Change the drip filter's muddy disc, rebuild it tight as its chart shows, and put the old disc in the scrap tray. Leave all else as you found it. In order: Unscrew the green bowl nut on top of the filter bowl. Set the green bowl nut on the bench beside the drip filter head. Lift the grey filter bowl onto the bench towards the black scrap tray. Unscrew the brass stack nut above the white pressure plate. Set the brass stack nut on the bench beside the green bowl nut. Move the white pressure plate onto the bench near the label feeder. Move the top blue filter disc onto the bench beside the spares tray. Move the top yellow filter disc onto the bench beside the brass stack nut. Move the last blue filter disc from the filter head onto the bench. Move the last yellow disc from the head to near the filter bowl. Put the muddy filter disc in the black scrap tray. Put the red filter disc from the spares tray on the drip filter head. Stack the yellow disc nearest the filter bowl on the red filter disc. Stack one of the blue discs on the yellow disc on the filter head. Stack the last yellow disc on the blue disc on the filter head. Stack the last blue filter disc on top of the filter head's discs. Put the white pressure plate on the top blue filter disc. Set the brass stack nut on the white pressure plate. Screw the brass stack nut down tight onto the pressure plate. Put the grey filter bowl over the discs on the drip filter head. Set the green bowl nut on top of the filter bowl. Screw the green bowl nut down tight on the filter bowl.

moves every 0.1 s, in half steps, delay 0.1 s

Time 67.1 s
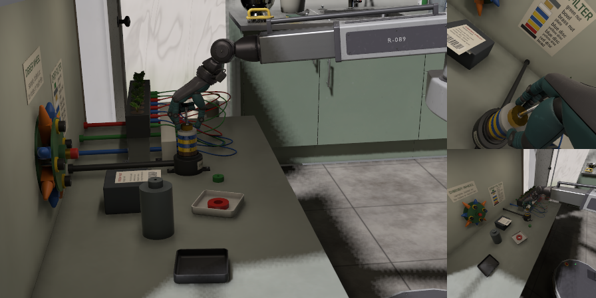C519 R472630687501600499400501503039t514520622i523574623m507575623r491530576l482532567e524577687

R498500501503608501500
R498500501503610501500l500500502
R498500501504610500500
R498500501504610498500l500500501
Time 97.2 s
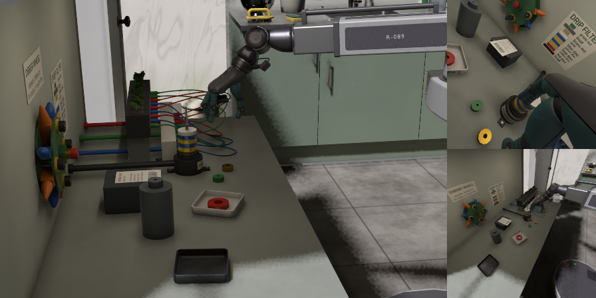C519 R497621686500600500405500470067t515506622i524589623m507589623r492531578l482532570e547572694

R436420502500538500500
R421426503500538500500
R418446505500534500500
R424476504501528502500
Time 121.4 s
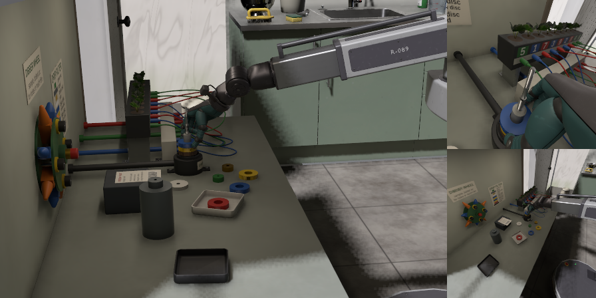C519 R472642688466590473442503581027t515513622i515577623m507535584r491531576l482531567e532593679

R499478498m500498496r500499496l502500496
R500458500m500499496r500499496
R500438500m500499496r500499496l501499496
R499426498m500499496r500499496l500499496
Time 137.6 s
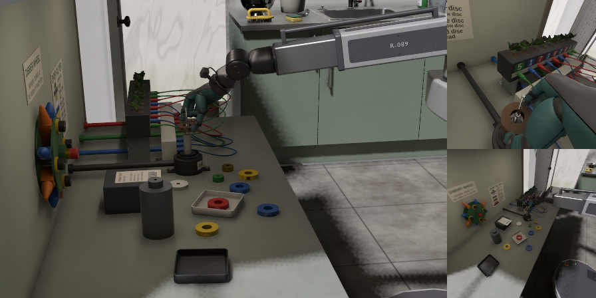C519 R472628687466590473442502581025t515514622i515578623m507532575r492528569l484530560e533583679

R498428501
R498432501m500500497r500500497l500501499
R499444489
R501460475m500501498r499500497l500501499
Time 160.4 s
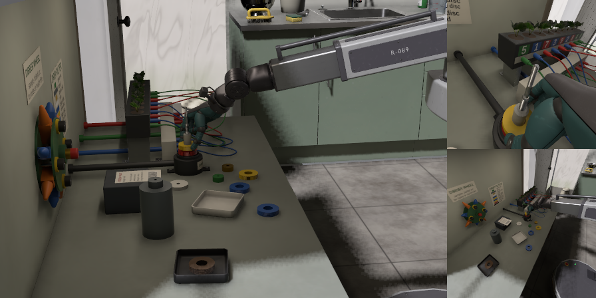C519 R471644687466590473442503581026t514513622i515576623m507532570r492528564l483531557e532594679

Rt500499500i501501500r500500499
Rr500501500
Rt500497499i500502500
Rt500494499i499508499m500501505r500500503l500500503
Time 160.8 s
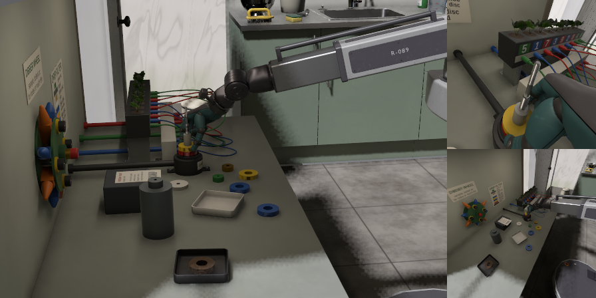C519 R471644688466590473442503581029t514511623i516578623m507532570r492528565l483531557e531595679

Rt501493499i500510499m500502509l500500505
R500488500t501497500i500507500m500502509r499502509l499501510
R500470500i500503500m500503509l500500506
R498448501t500502500m500502507r499501505
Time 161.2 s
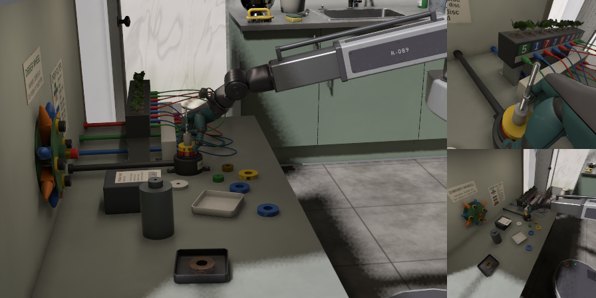C519 R471642688466590473442503582040t515505622i515588622m507534578r492529572l482531563e532592679

R498426501t500501500m500502507r500501503l500501502
R498404501r500501503l500501502
R500392500l500501502
R499394498r500501502l500501504
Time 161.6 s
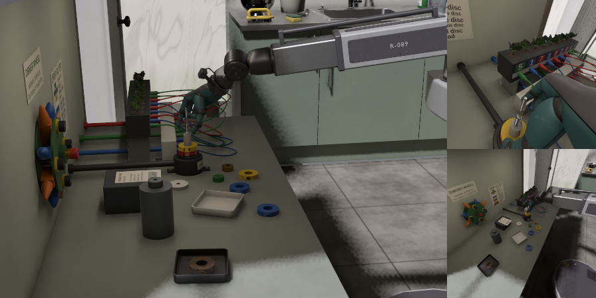C519 R471628688466590473442503582040t515507622i515588622m507536586r492531576l482532566e532581679

R501402497
R512426483l500500503
R524456463
R540492440500502500500l500500501
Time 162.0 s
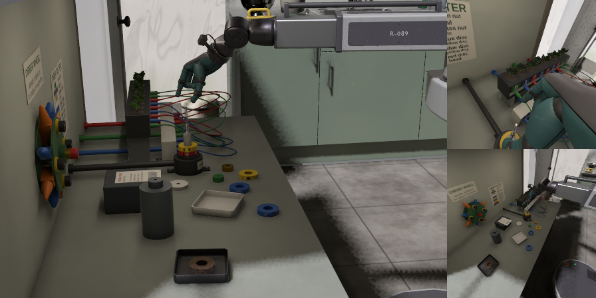C519 R473606685466590473442503582040t515507622i515588622m507536586r492532578l482532570e535562676

R555520422500504500500
R565542410500506500500
R569556406500506500500
R569562404499506498500
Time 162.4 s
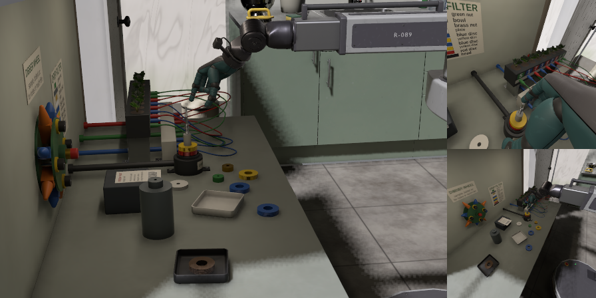C519 R484610670464590474445502583040t515507622i515588622m507536586r492532578l482532570e545566664

R567562405499506498500
R569562404499506498500
R569562404499508498500
R567564405499508498500
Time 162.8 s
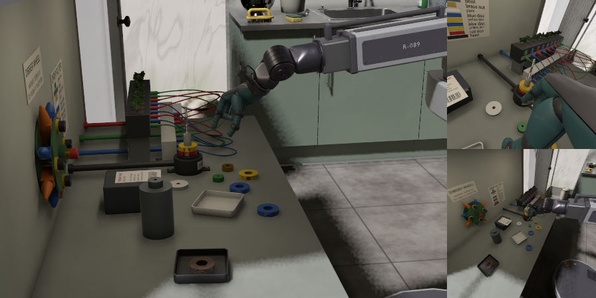C519 R499623649463590476449502586040t515507622i515588622m507536586r492532578l482532570e559577645

R567564405499506498500
R566564407499504498500
R564566413499504498500
R553566427499504498500
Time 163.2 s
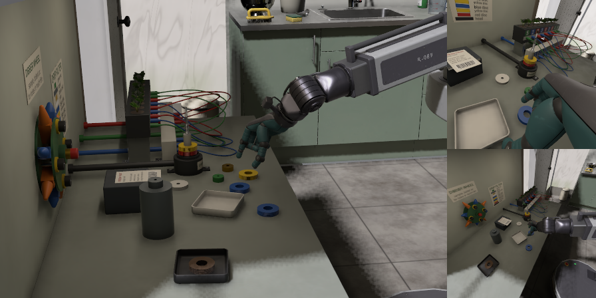C519 R514637629462590478454502589040t515507622i515588622m507536586r492532578l482532570e571588627

R541562442499504498500
R526554463
R514544480
R505526491
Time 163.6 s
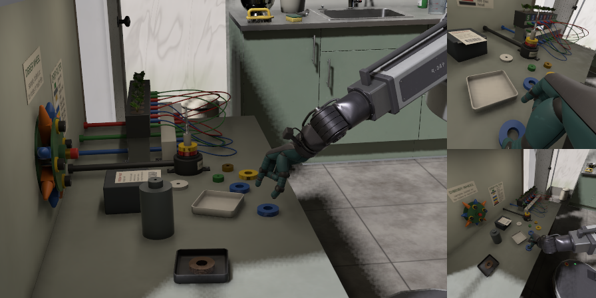C519 R524650615461590479456501590040t515507622i515588622m507536586r492532578l482532570e578599616

hold
R498502501499500498500
hold
hold
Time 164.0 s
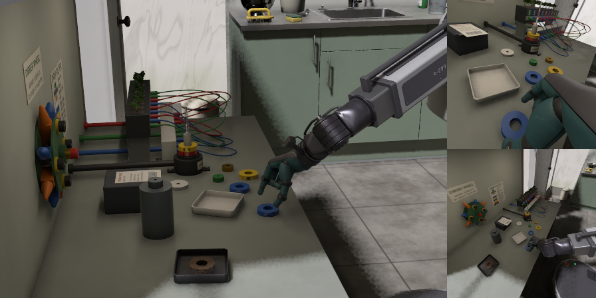C519 R525654614461590479456502590040t515507622i515588622m507536586r492532578l482532570e579601614

hold
R497500504
hold
R497500504
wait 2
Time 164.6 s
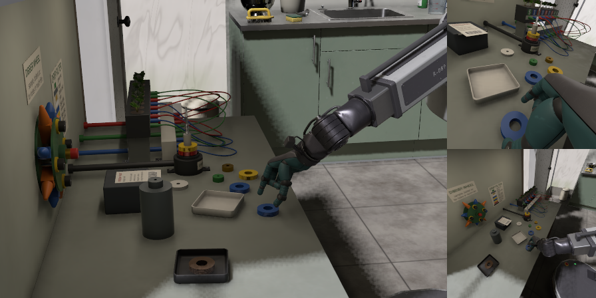C519 R525654614462590479456502590040t515507622i515588622m507536586r492532578l482532570e578601615

R498512501
R497524499
R497528499
R498526501t500501500i500499500
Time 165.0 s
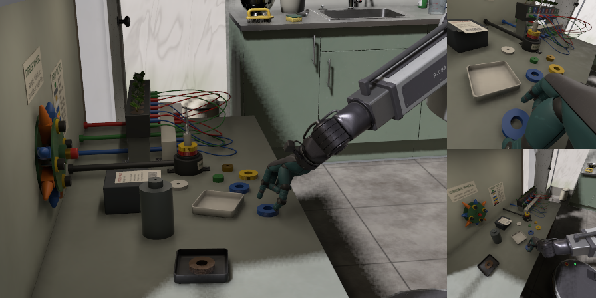C519 R525657614462590479456502590040t515507622i515588622m507536586r492532578l482532570e578603615

R499522503t500504500i500495500
R499516503t500508500i500492500
R499510503t500510500i500491500
Rt500508500i500491500
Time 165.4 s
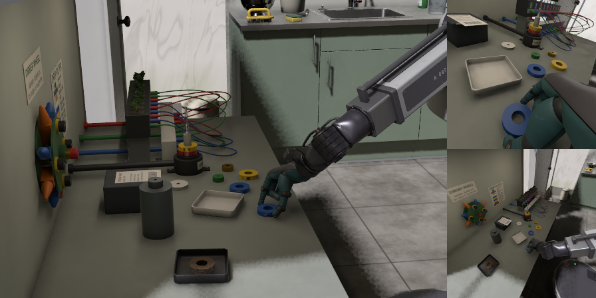C519 R525661614462590479456502590032t515511622i515582623m507537586r492532578l482532570e578607614

Rt500506500
Rt499500500i501492500r500499499
Rt500507499i501486499m500498496r500499496l501499497
Rt500514498i502480498
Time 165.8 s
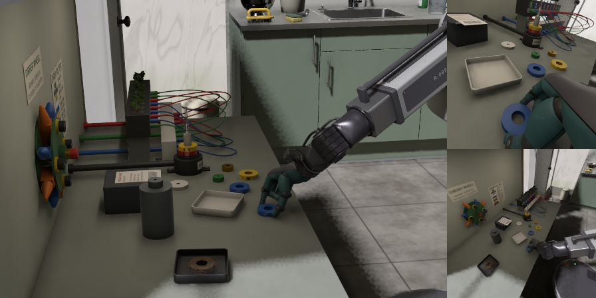C519 R525661614462590479456503590029t516512622i515577623m507536586r492531578l482532570e578607614

R498498501t500516497i501483498m500498496r500499496l502499496
R498486501t501520496i502480497m500498496r500499496l502500496
R496470502t501520496m500498496r500499496l502500496
R492456511m500499496r500499496l501499496
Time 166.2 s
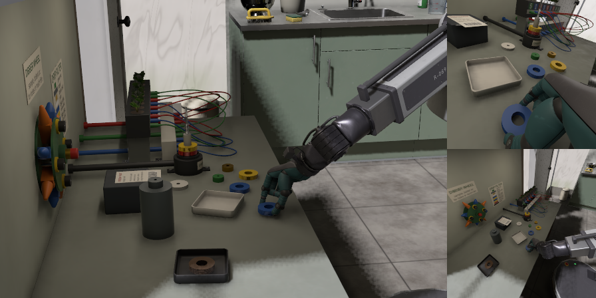C519 R525659614462590479456502590026t515513622i515576623m507534581r492530574l483531565e578606614

R484444521t501518496m500499496r500499496l501499496
R469440542500498500500m500499496r500499496l500499496
R455436562500496500500m500499496r500499496
R442436577500494500500i502479497m500499496r500499496l500500498
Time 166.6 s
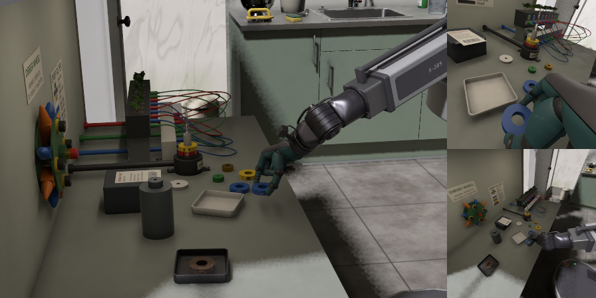C519 R519645623463590478455503589025t515514622i515576623m507532575r492529569l484530559e574594622

R436438587500494500500m500500496r500499496
R434440593501494502500
R432440593501494502500m500500497r500500497l500501499
R432442593501494502500
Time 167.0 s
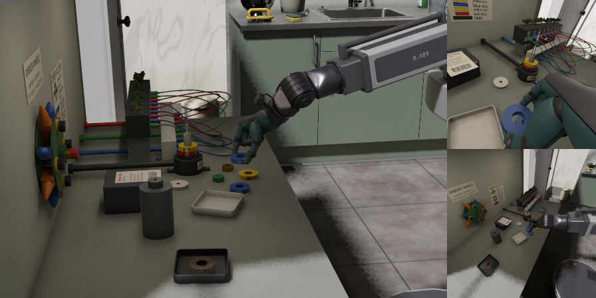C519 R507633639464590477451503587025t516514622i515577623m507532572r492528566l483530558e566586634

R432442593499494503500
R432442593501494502500
R432442593501494502500t500517497r500501498
R432442593501494502500
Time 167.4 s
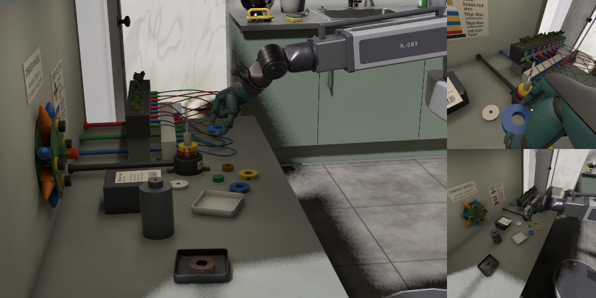C519 R492620659465590475446503584025t516514622i515576623m507532570r492528565l483531557e554575652

R434444593500494500500
R437452589500496500500
R441462580501496502500
R450478567
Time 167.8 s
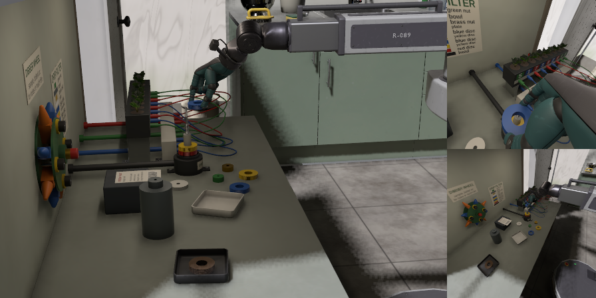C519 R479609678466590473443503582025t515513622i515576623m507532570r492529564l483531557e540566669

R463498552
R479526530
R491550513
R497568504500500500500
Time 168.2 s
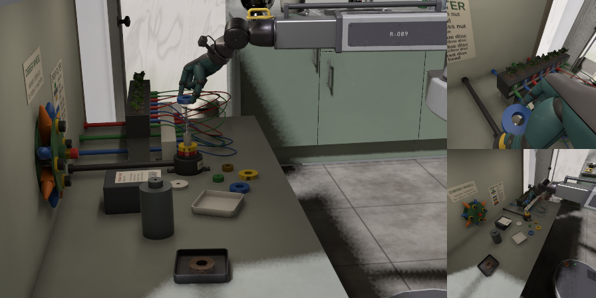C519 R472611688466590473442503582025t515513622i515576623m507532570r492529564l483531557e533565679

R498576501
R500570500
R500558500
R500542500
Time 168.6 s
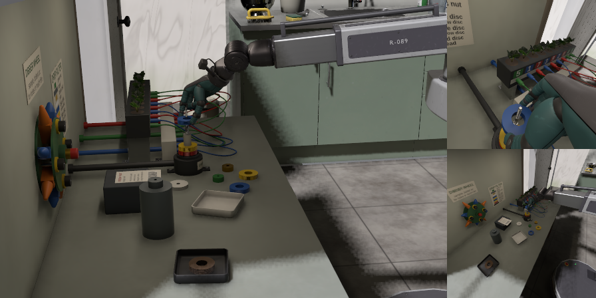C519 R472626688466590473442503581025t515513622i515576623m507532570r492529564l483531557e532578680

R500528500
R500514500
hold
hold
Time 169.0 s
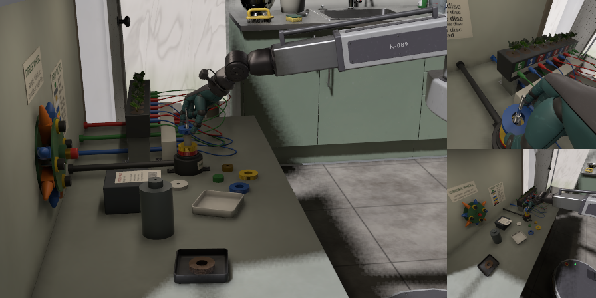C519 R472631688466590473442503581025t515513622i515576623m507532570r492529564l483531557e532584680

hold
hold
hold
R499500498
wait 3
R498504501
R496506502
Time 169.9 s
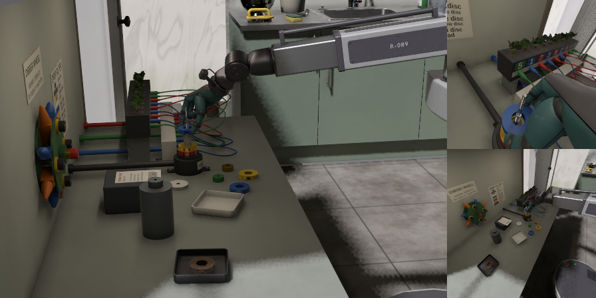C519 R472631688466590473442503581025t515513622i515576623m507532570r492529564l483531557e532584679

R496508502
R498510501
R500512500
R500514500
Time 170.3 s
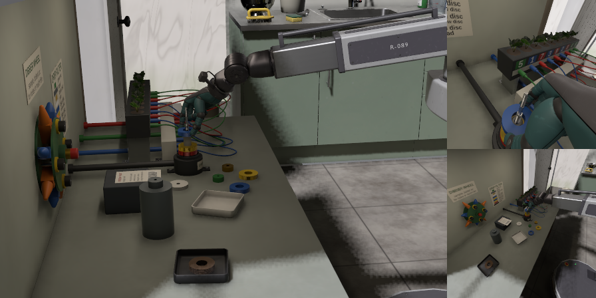C519 R472633688466590473442503581025t515513622i515576623m507532570r492529564l483531557e532585680

R498518501
R498524501
R498528501
R500528500t500513498i502484498
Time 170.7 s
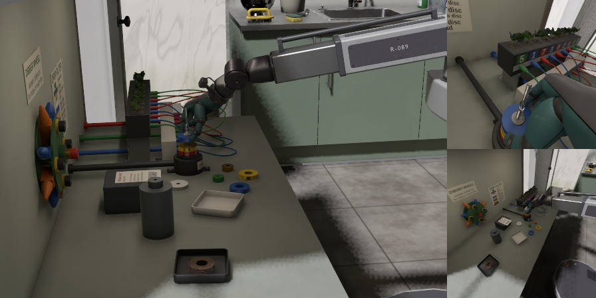C519 R471639688466590473442503581025t515513622i515576623m507532570r492529564l483531557e532590680

R500520500t500505500i501495500
R498510501t500499500i500501500r500500499
R498504501r500500501
Ri500501500r499500500
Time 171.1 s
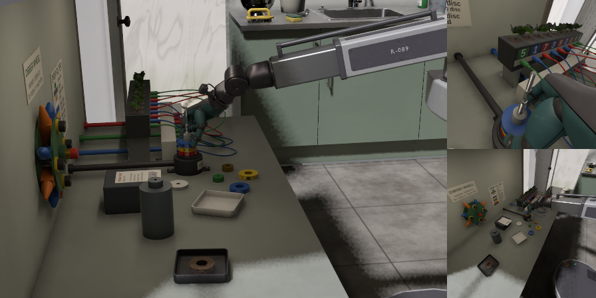C519 R471641688466590473442503581028t515512623i515578623m507532570r492529564l483531557e532592679

Rt500499500r500500499
Rt500497500i500502500r500500499
Rt500493499i500508499m500501505r500500503l500500503
Rt500493499i500510499m500502509r499501507l500500505
R500488500t500497500i500507500m500503510r499501505l500501510
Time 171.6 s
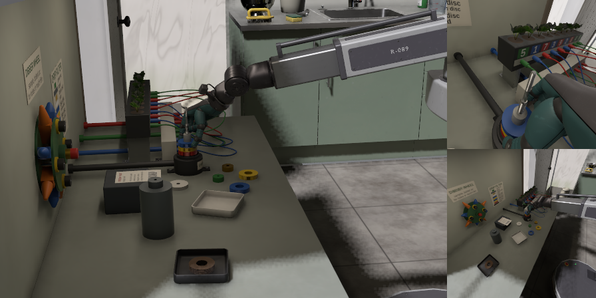C519 R471642688466590473442503581035t515507622i515583623m507532572r492529566l483531558e532592679

R500472500t500501500m499503509l500500506
R500448500m499502508r500501503
R498428501r500501503l500500502
R498410501m500501503r500501503l500501502
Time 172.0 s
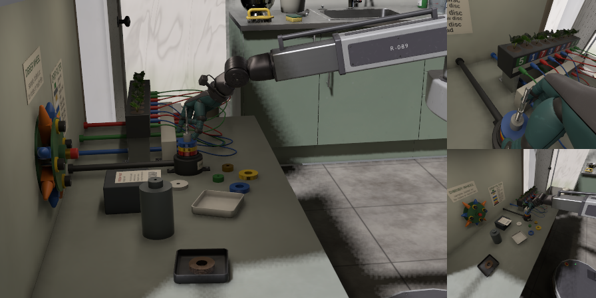C519 R472633688466590473442503581040t515507622i515588622m506535584r492530572l482531564e532587679

R498398501m500501502r500501503l500501502
R500402500500502500500r500501503l500501502
R504416498500506500500r500500503l500501505
R515444495500514500500
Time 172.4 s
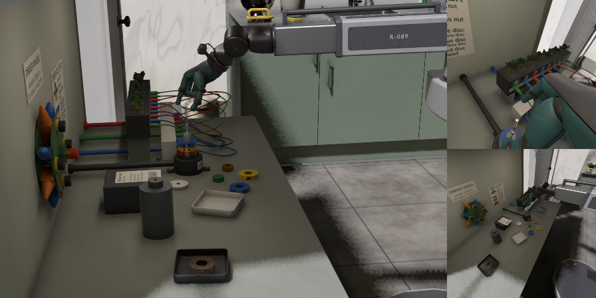C519 R472612688466590473443503582040t515507622i515588622m506536586r492531576l482532567e532570679

R529474490500520500500
R547508482500526500500
R562538476500534500500
R572564474500540500500
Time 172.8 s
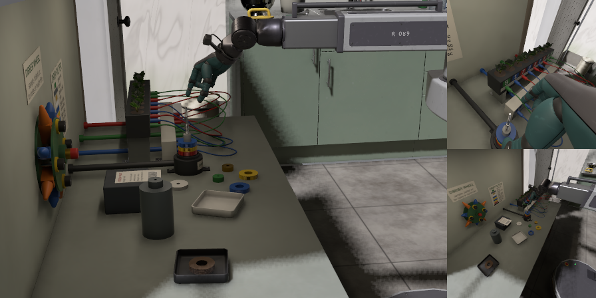C519 R482611684461590481461503592040t515507622i515588622m506536587r492531578l482532570e540566670

R579580470500544500500
R583592470500540500500
R583596470501532497500
R580596472501524497500
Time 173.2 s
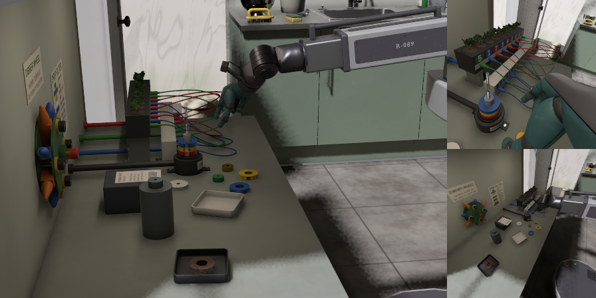C519 R500629679456590493489502599040t515507622i515588622m506536587r492531578l482532570e552582658

R573594475499514498500
R560586482499506498500
R544574485
R527558491499502498500
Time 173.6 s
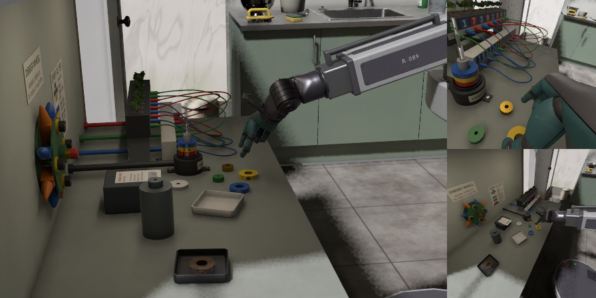C519 R512646675455589496496502600040t515507622i515588622m506536587r492531578l482532570e561593654

R515544495
R505526497
hold
hold
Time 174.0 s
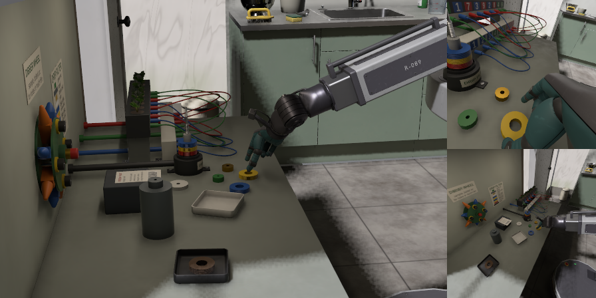C519 R515654673456590496497502600040t515507622i515588622m506536587r492531578l482532570e564601652

R498512501499500498500
R498524501
R498528501
R498526501i500499500
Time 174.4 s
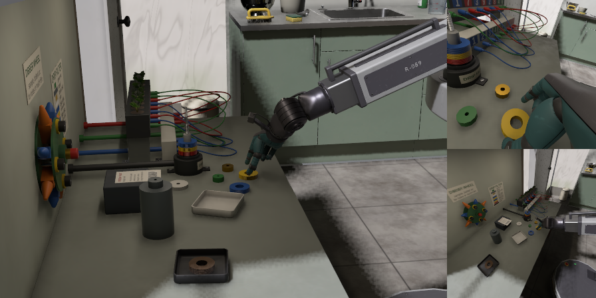C519 R515657673456590496496503600040t515507622i515588622m506536587r492531578l482532570e564603652

R498522501t500504500i500495500
R498518501t500507500i500492500
Rt500510500i500490500
Rt500508500i500491500
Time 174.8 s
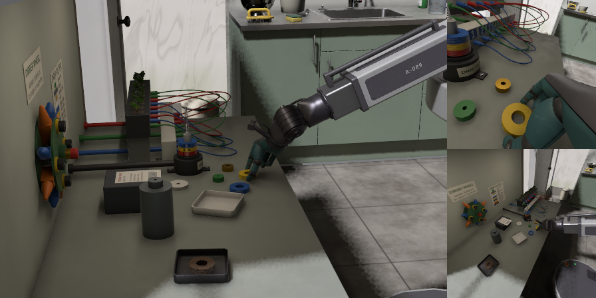C519 R515661673456590496496503600031t516512622i515581622m506536587r492531578l482532570e563608652

Rt500506500
Rt499498500i500494500
Rt500505499i501487499m500499497r500499497l501500497
Rt501513498i502480498m500498496r500499496l501499496
